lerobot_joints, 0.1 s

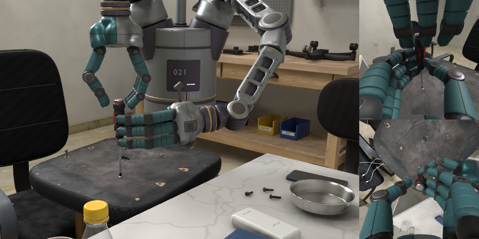R joints 16 55 21 74 -44 60 -76, 819 -253 209, 0 0 -100, -14 99 0, 46, tips 0 -38 231, 37 36 235, 0 36 234, -37 36 234. L joints 24 100 41 55 31 48 -48, 837 -233 117, 17 -98 -8, -98 -16 -7, 17, tips 0 28 231, 37 -24 234, 0 -17 234, -37 -8 234. Torso joints 175. Camera 2074 -178 461, -97 8 -25, 8 100 1
{"right_j1.pos": 15.9, "right_j2.pos": 54.9, "right_j3.pos": 21.0, "right_j4.pos": 74.2, "right_j5.pos": -44.1, "right_j6.pos": 60.0, "right_j7.pos": -76.2, "right_grip.pos": 23, "right_thumb_x.pos": 0.0, "right_thumb_y.pos": -38.4, "right_thumb_z.pos": 231.5, "right_index_x.pos": 36.8, "right_index_y.pos": 35.9, "right_index_z.pos": 234.6, "right_middle_x.pos": 0.0, "right_middle_y.pos": 35.7, "right_middle_z.pos": 234.3, "right_ring_x.pos": -36.8, "right_ring_y.pos": 35.7, "right_ring_z.pos": 234.2, "left_j1.pos": 24.2, "left_j2.pos": 100.3, "left_j3.pos": 41.2, "left_j4.pos": 55.2, "left_j5.pos": 30.9, "left_j6.pos": 47.8, "left_j7.pos": -48.1, "left_grip.pos": 8, "left_thumb_x.pos": 0.0, "left_thumb_y.pos": 28.3, "left_thumb_z.pos": 230.9, "left_index_x.pos": 36.8, "left_index_y.pos": -23.9, "left_index_z.pos": 234.1, "left_middle_x.pos": 0.0, "left_middle_y.pos": -17.0, "left_middle_z.pos": 234.1, "left_ring_x.pos": -36.8, "left_ring_y.pos": -8.4, "left_ring_z.pos": 234.1, "t1.pos": 174.9}

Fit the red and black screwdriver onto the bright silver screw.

{"right_j1.pos": 15.9, "right_j2.pos": 54.9, "right_j3.pos": 21.0, "right_j4.pos": 74.2, "right_j5.pos": -44.1, "right_j6.pos": 60.0, "right_j7.pos": -76.2, "right_grip.pos": 19, "right_thumb_x.pos": 0.0, "right_thumb_y.pos": -34.4, "right_thumb_z.pos": 231.5, "right_index_x.pos": 36.9, "right_index_y.pos": 30.7, "right_index_z.pos": 234.7, "right_middle_x.pos": 0.0, "right_middle_y.pos": 31.6, "right_middle_z.pos": 234.3, "right_ring_x.pos": -36.9, "right_ring_y.pos": 31.8, "right_ring_z.pos": 234.2, "left_j1.pos": 24.1, "left_j2.pos": 100.3, "left_j3.pos": 41.1, "left_j4.pos": 55.0, "left_j5.pos": 30.9, "left_j6.pos": 48.0, "left_j7.pos": -48.0, "left_grip.pos": 1, "left_thumb_x.pos": 0.0, "left_thumb_y.pos": 14.3, "left_thumb_z.pos": 225.9, "left_index_x.pos": 36.9, "left_index_y.pos": -17.2, "left_index_z.pos": 232.3, "left_middle_x.pos": 0.0, "left_middle_y.pos": -10.3, "left_middle_z.pos": 230.9, "left_ring_x.pos": -36.9, "left_ring_y.pos": -2.2, "left_ring_z.pos": 231.3, "t1.pos": 174.9}
